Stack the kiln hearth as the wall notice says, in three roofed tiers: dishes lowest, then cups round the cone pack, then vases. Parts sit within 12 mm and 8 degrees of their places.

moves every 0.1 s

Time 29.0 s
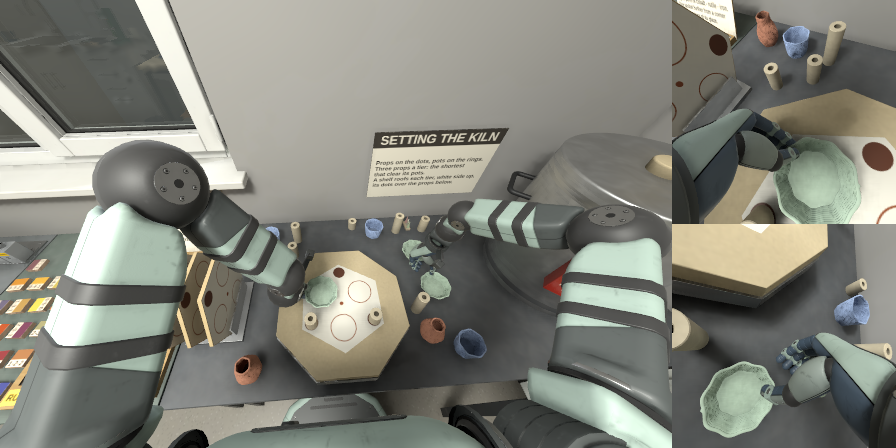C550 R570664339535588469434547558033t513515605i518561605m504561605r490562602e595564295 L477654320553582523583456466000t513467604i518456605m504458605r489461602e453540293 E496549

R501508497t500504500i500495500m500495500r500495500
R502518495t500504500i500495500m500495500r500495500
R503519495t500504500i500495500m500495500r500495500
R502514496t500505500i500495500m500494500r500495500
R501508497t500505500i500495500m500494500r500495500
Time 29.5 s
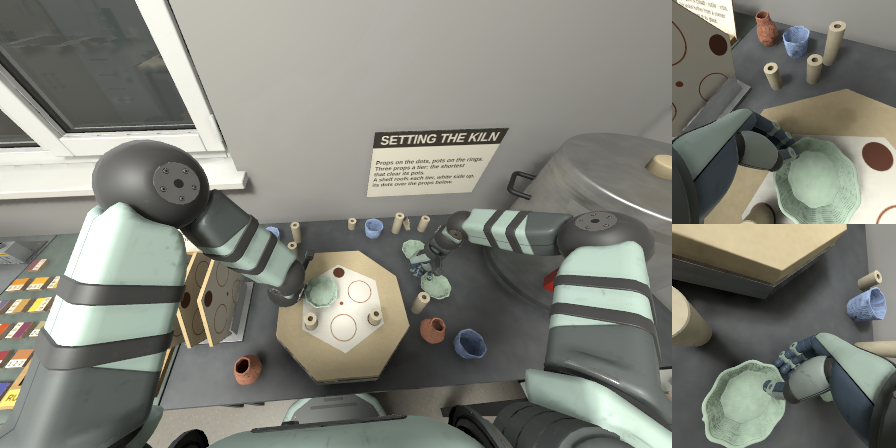C550 R571672337535588468434547558019t513521605i518553605m504553606r490554602e595568296 L477654320553582523583456466000t513467604i518456605m504458605r489461602e453540293 E496549

R500503498t500505500i500495500m500494500r500495500
Rt500505500i500494500m500494500r500495500
Rt499505500i500494500m500494500r500495500
R500499499t499505500i500494500m500494500r500495500
Rt500505500i500494500m500495500r500495500
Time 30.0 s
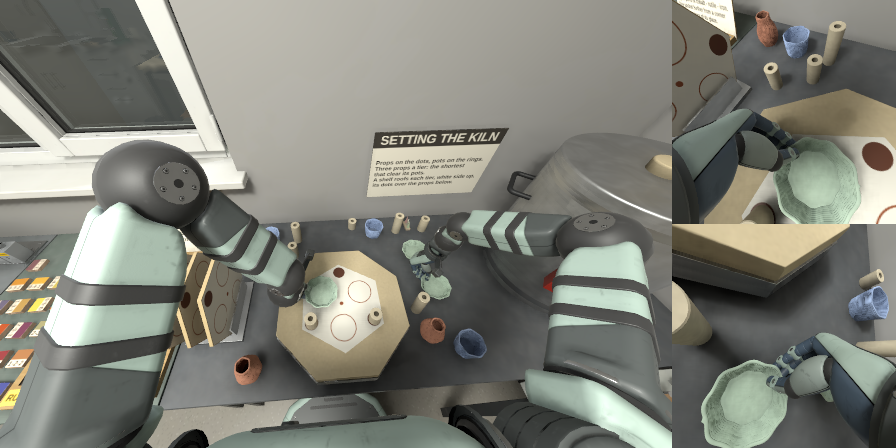C550 R571672337535588469434547558004t512528605i518545606m504545606r490547602e595569296 L477654320553582523583456466000t513467604i518456605m504458605r489461602e453540293 E496549

Rt500506500r500495500
R499499499t500504500r500496500
Rt501505498i499497499m500497498r500494500
Rt501510496i499494497m500496497r500495500
Rt502514494i499492497m500495497
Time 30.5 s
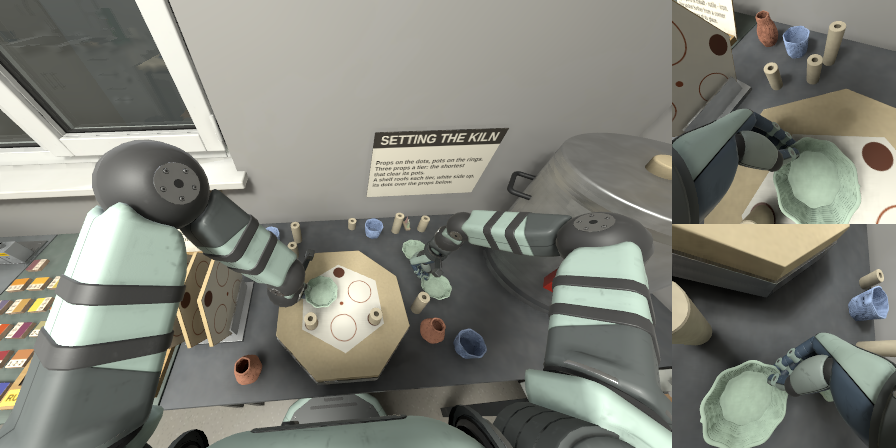C550 R571672337535588469434547558000t513531604i518542605m503543605r489539602e595569296 L477654320553582523583456466000t513467604i518456605m504458605r489461602e453540293 E496549

hold
R499497499t501514495i499492497m501495498 Lt501491497i500505498m500504498
R499486499t501513495 Lt500497499i500502499m500501499
R498472498500501500500 L499499499t500501500i500499500m500499500
R494456497500503500500 Lr500499500
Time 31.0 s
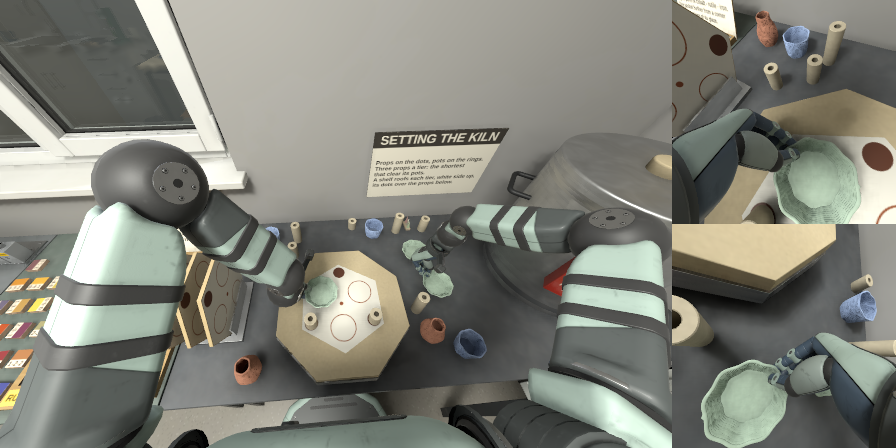C550 R571665337535588468434547559000t513531604i518542605m504543606r490538602e596565294 L477654320553582523583456466000t513468604i518454605m504456605r489461602e453540293 E496549

R489445494499505500500 L500498498t500501500i500499500m500499500r500498500
R482446491499508499500t501514495i499491496m500494497e503474489 L500497498i500499500m500499500
R474454487500511499500 L499494499t500503500i500497500m500497500r500496500
R462467481500517500500 L498483499t500507500i500494500m500492500r500493500
R451477475500523500500t501515495i498492497 L496470499500499501500t500510500i500490500m500488500r500484501
